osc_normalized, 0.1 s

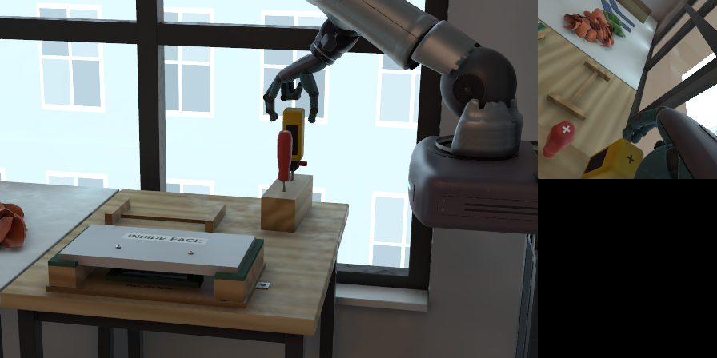R 409 -422 212, 0 0 -100, 100 -7 0, 66, tips 15 6 124, 24 87 126, 6 87 125, -10 40 66, -21 40 59. Base. Camera 156 1413 596, 16 -95 -27, -99 -17 2

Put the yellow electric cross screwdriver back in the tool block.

[0.007, 0.001, 0.079, -0.012, -0.014, 0.000, -0.37, 0.000, 0.000, 0.000, 0.000, 0.000, 0.000, 0.000, 0.000, 0.000, 0.000, 0.000, 0.000, -0.003, -0.007, 0.003, 0.000, 0.000, 0.000]
